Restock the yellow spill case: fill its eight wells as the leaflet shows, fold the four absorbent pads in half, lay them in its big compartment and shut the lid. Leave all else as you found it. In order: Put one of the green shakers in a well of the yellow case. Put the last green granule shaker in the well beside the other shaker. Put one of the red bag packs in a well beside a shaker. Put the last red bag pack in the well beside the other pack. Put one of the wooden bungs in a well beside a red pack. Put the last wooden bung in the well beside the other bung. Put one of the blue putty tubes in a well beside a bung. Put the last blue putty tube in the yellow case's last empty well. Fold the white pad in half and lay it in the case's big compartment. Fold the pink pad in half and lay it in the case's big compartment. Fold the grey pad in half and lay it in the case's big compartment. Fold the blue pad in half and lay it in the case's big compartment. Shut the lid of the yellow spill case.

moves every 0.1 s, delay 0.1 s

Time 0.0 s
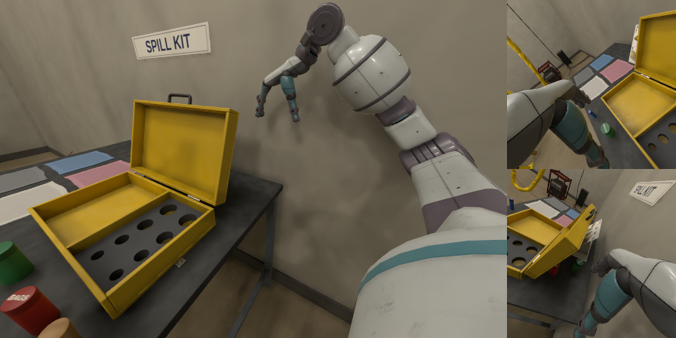C527 R518524401499600500422499563119t521486652i530630654m506630655e617546354 L374519311500600500578499438119t522514652i530370654m506370654e369510191 E449527

hold
E510502
E534506
E568511
E600517
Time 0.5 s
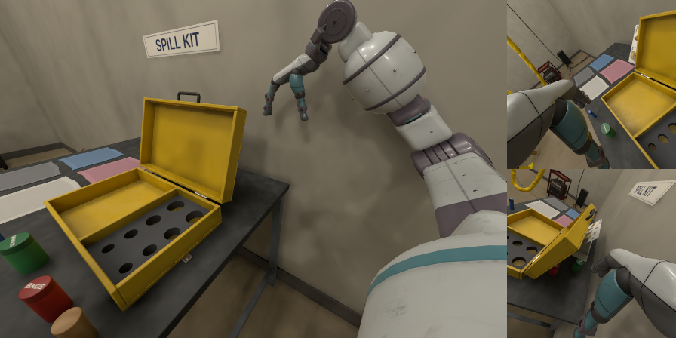C527 R530524399499600500426499568119t521486652i530630654m506630655e626546346 L380518319500600500574499433119t522514652i530370654m506370654e367509200 E453528

E622521
E628522
E617520
E589515
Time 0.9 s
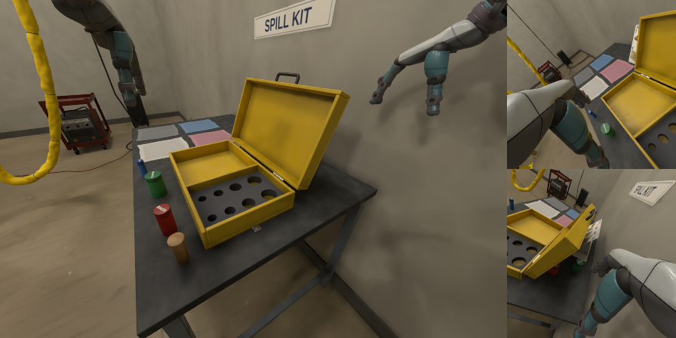C532 R608522365500600501467499594119t521486652i530630654m506630655e667544273 L437517365500600499533499406119t522514652i530370654m506370654e370508267 E481533

E553509
hold
hold
hold
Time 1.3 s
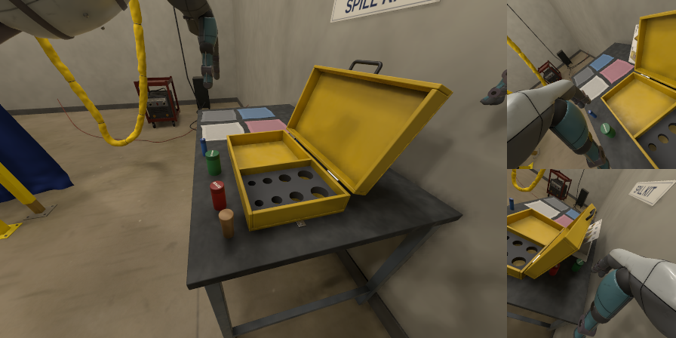C535 R638521336500600501490499600119t521486652i530630654m506630655e673543233 L472516377500600499510499400119t522514652i530370654m506370654e383507297 E495535

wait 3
E504500
E522500
E552500
E587500
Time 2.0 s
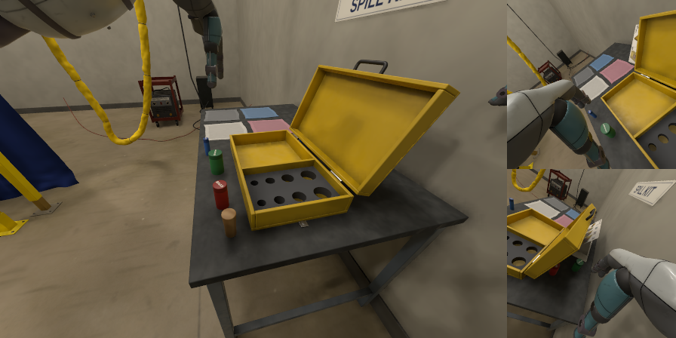C535 R640521332500600501493499600119t521486652i530630654m506630655e673543228 L476516378500600499507499400119t522514652i530370654m506370654e385507300 E496535

E617500
E635500
E639500
E627500
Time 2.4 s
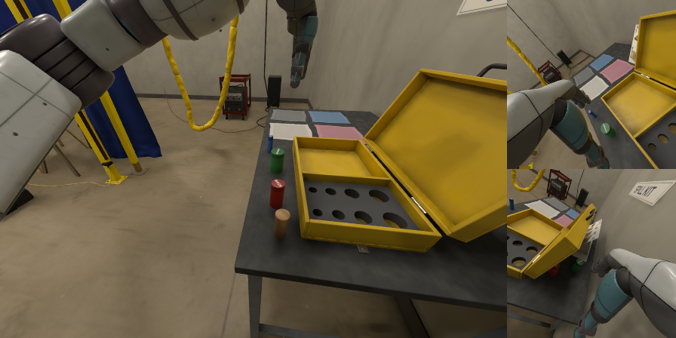C535 R671521266500600501534499594119t521486652i530630654m506630655e659543158 L539516374500600499466499406119t522514652i530370654m506370654e424507341 E520535

E602500
E566500
hold
hold
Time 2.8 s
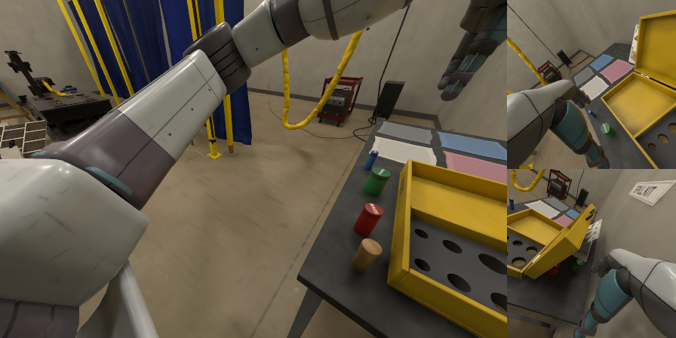C535 R670521184501600500573499568119t521486652i530630654m506630655e609543093 L602516341499600500427499432119t522514652i530370654m506370654e484507363 E547535

hold
hold
hold
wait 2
E489500
